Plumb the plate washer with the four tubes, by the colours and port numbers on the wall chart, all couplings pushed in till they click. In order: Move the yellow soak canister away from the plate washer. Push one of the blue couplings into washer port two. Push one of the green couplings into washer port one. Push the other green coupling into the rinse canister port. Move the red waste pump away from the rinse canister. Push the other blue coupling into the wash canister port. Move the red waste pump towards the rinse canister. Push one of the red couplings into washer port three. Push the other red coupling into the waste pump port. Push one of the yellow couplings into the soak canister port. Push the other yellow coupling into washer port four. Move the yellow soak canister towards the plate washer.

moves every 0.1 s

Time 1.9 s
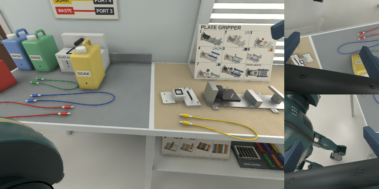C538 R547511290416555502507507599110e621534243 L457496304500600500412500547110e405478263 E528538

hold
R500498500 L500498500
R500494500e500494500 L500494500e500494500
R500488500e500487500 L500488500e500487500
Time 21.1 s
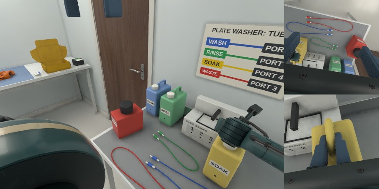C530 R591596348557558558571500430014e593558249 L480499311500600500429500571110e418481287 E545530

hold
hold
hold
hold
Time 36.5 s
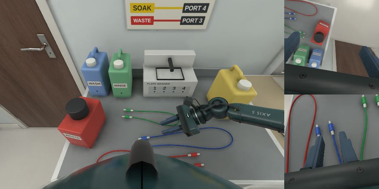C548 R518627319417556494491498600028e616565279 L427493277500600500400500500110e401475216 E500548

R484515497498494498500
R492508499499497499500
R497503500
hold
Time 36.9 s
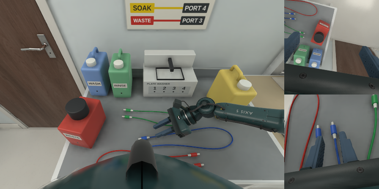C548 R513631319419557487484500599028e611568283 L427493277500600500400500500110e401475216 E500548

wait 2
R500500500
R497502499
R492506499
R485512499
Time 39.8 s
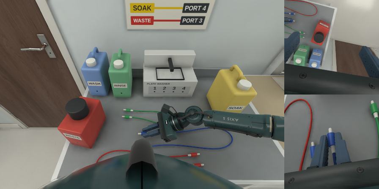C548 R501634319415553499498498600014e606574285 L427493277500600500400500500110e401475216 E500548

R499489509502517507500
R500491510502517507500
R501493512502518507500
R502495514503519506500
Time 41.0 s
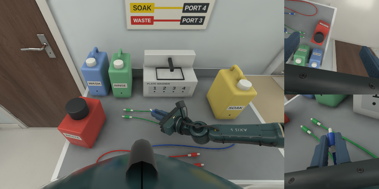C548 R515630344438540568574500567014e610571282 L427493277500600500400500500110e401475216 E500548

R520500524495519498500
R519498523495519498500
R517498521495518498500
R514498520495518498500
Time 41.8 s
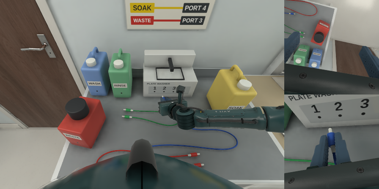C548 R527629362485554583599501517014e601569292 L427493277500600500400500500110e401475216 E500548

R506505515496516498500
R504506512497513499500
R503506508498509500500
R502505505499504500500
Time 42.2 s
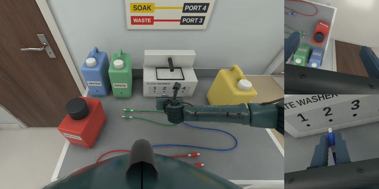C548 R529632366500557582600500500014e594571296 L427493277500600500400500500110e401475216 E500548

hold
hold
hold
R500501504500501500500
R500502507500502500500
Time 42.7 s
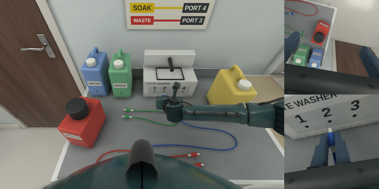C548 R529632368501557582600500499014e593571296 L427493277500600500400500500110e401475216 E500548

R501503510500502500500
R501503512
R500502513500501500500
R500500513
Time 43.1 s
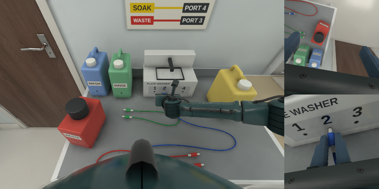C548 R529633373503557582600500497014e590572298 L427493277500600500400500500110e401475216 E500548

R500500512
R500500514
R500500513
R501500514
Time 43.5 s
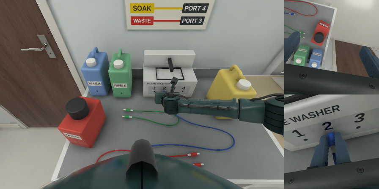C548 R529633376503558581600500496014e589572299 L427493277500600501400500500110e401475217 E500548

hold
R501500509
R501500504
R501500499
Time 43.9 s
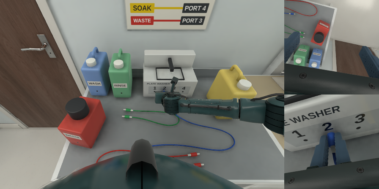C548 R530633375502558582600500497014e589571299 L427493277500600500400500500110e401475216 E500548

hold
R500500499
hold
hold
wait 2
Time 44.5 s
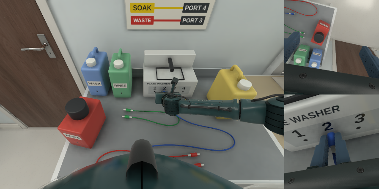C548 R530633375502557582600500497014e589572298 L427493277500600500400500500110e401475216 E500548

R500500499500500500515
R500499499
R500496497
R500492496
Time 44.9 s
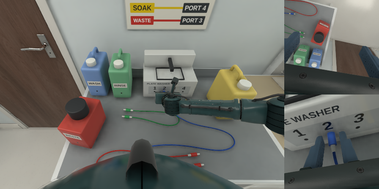C548 R529632374502557582600501497029e590571298 L427493277500600500400500500110e401475216 E500548

R499488492502498500500e508492500
R498485489504495500500
R497486488506491500500
R495489489507487501500
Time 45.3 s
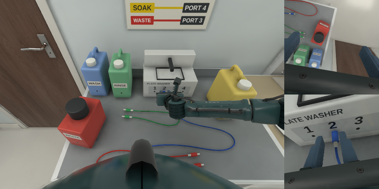C548 R528626370494552585600500507029e595568297 L427492277500600500400500500110e401475216 E500548

R493493490507485502500
R491496491507484502500
R490498492507483502500
R490500493505482503500
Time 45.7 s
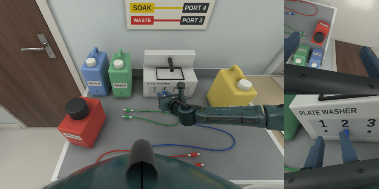C548 R524624366471542586595501532029e601568293 L427492277500600500400500500110e401475216 E500548

R489501492504481502500
R489501492503481501500
R489502492501481500500
R488502492500481499500
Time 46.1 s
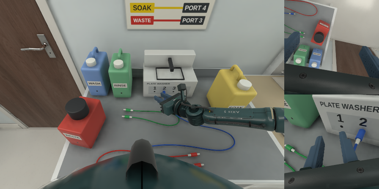C548 R520625363449539577584501554029e606568289 L427492277500600500400500500110e401475216 E500548

R487502492500482498500
R485502491500482498500
R479501491500482498500
R474500490501482497500
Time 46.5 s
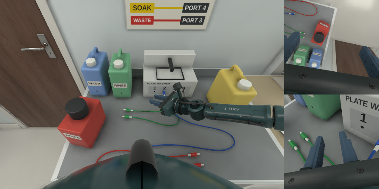C548 R513626359432541560566499575029e605568289 L427492277500600500400500500110e401475216 E500548

R472499491501481497500
R473500492500481497500
R477502493498482497500
R481503494496483496500
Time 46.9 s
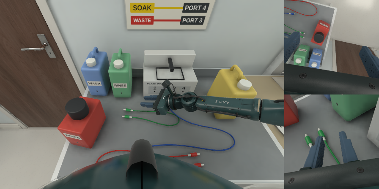C548 R500626355419546536539497592029e599568294 L427492277500600500400500500110e401475216 E500548

R486505495496483494500
R489507496497483493500
R491508497497485494500
R492508497497488495500
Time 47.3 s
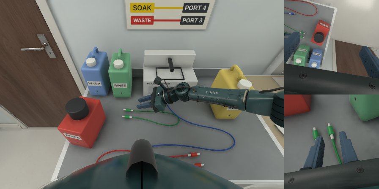C548 R495629354417555514516499599029e592567300 L427492277500600500400500500110e401475216 E500548

R494507498498492496500
R496505499500495497500
R498503500
hold
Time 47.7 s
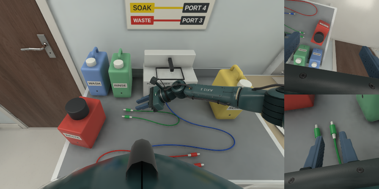C548 R494631353419557508509500600029e587567302 L427492277500600500400500500110e401475216 E500548

hold
hold
R495504501
R489508502500500501500
R481513502500500503500
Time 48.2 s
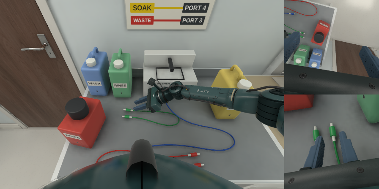C548 R492633354418557508509500600029e585569302 L427492277500600500400500500110e401475216 E500548

R476517502500500503500
R479518502500500502500
R485516502
R492512501500501501500
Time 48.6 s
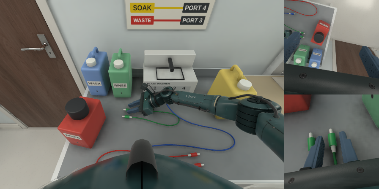C548 R482641355416554508509500600029e575576302 L427493277500600500400500500110e401475216 E500548

R496506501
R499502501
R500501500
hold
R500500500500500500471
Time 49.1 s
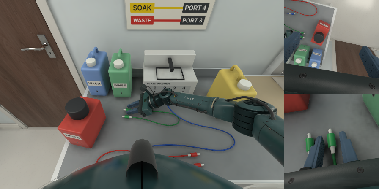C548 R482642355416554508510500600029e573578301 L427493277500600500400500500110e401475216 E500548

R500500500
hold
hold
hold
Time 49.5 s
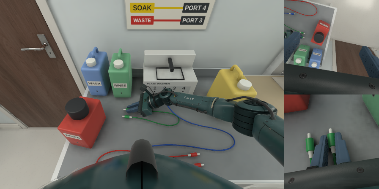C548 R482642355416554508510500600013e573578301 L427493277500600500400500500110e401475216 E500548

hold
R500498500
R501494500
R501489501501502500500
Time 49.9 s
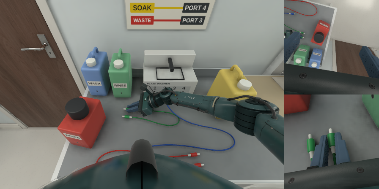C548 R482640355416554509510500599013e574577301 L427493277500600500400500500110e401475216 E500548

R502484501501506502500
R504483502501510504500
R507486503502514505500
R510489504503516505500
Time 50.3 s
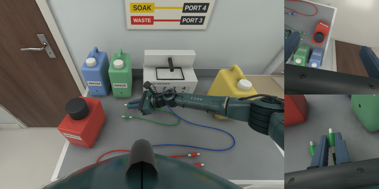C548 R484634356416549525527498596013e582575300 L427493277500600500400500500110e401475216 E500548

R512492505503518505500
R514494506502519504500
R516497507502519503500
R517499508502519502500
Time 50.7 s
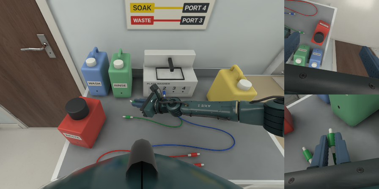C548 R490632358423543546550497586013e589573298 L427492277500600500400500500110e401475216 E500548

R517500508501519502500
R516500508501519502500e503499499
R516500508501519501500e501501499
R517500507500519500500e499500500
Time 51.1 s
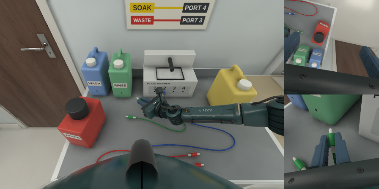C548 R498632362441540570575498566013e590572298 L427492277500600500400500500110e401475216 E500548

R517499506499520500500e498500501
R517498505498520499500e497501501
R517497505497519499500e497501501
R517497504497519499500e496500502
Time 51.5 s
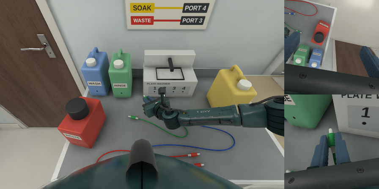C548 R506631364464544582591499541013e590572298 L427493277500600500400500500110e401475216 E500548

R518498503496519499500
R517498504495518499500
R516499504493518499500
R514500503493517499500
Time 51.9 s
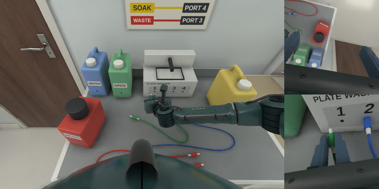C548 R513630365487551585599500515013e587572300 L427493277500600500400500500110e401475216 E500548

R511503503493515499500
R508504504495511500500
R505504503497507500500
R503503502498504500500
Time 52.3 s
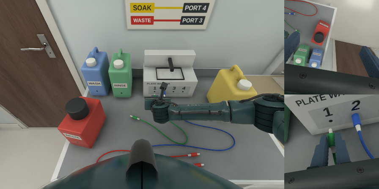C548 R517632367500557582600500500013e583573301 L427493277500600500400500500110e401475216 E500548

hold
hold
hold
R500501503
R500502507
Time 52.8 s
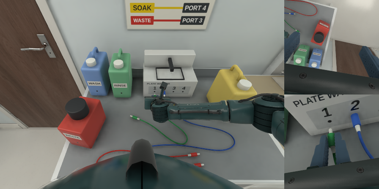C548 R517632368501557582600500499013e583573301 L427493277500600500400500500110e401475216 E500548

R500502510501500500500
R501502513
R501501513
R500500512
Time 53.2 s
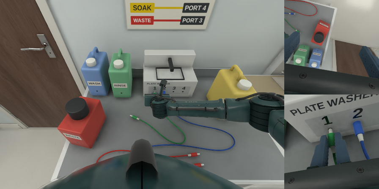C548 R517633373501557582600500499013e581573302 L427493277500600500400500500110e401475216 E500548

R500500512
R500500514
R500500514
R500500514
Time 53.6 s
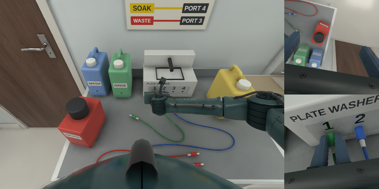C548 R517633376501558582600500499014e579573303 L427492277500600501400500500110e401475217 E500548

hold
hold
R500500504
R500500499
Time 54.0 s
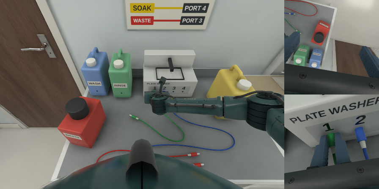C548 R517633376501557582600500499014e579572302 L427493277500600500400500500110e401475216 E500548

R500500498
hold
hold
R500500499500501500515
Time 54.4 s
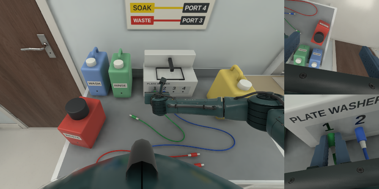C548 R517633376501557582600500499014e580573302 L427493277500600500400500500110e401475216 E500548

R500499499
R500496498
R501492496500499500500
R500487489500497500500
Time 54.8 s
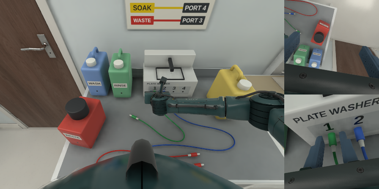C548 R517631374500557582600500500029e581572302 L427493277500600500400500500110e401475216 E500548

R498482483500495500500
R497481477500491500500
R496482474500487500500
R495485474500485500500
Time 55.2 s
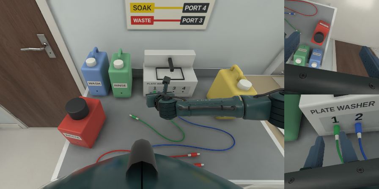C548 R515622364488557581599500515029e590568300 L427493277500600500400500500110e401475216 E500548

R493490474500483500500
R492494475500482500500e520486494
R492496476500481500500e518487494
R491499478500481500500
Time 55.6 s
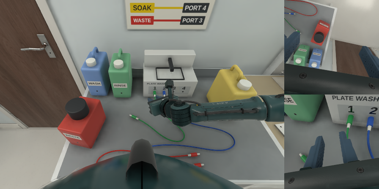C548 R512620353466557575591500542029e598562297 L427492277500600500400500500110e401475216 E500548

R491502479499482500500
R491504480499482500500
R491506482500481500500
R490509483500481500500
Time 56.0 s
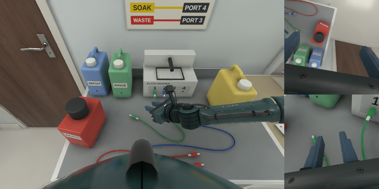C548 R508622344447557562576500565029e603559295 L427492277500600500400500500110e401475216 E500548

R490510486500482500500
R489512489500482500500
R489514491500482500500
R490514494500484500500
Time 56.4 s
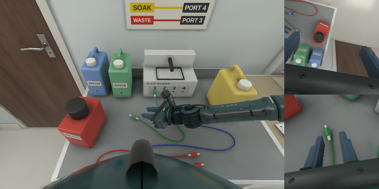C548 R503627340432557546556500583029e603558296 L427492277500600500400500500110e401475216 E500548

R492513496499487500500
R493509498499492500500
R495506499500495500500
R498504500
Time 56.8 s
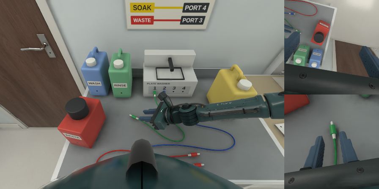C548 R500631339427557538546500589029e600558298 L427492277500600500400500500110e401475216 E500548

hold
hold
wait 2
R495503503
R490507506501501501500
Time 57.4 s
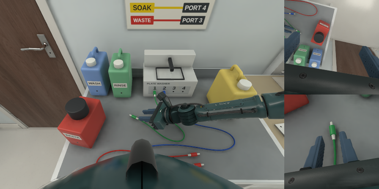C548 R499632340427557538546500589029e599559298 L427492277500600500400500500110e401475216 E500548

R483513508501501503500
R479518510501501503500
R482518510501500502500
R487515507501500502500
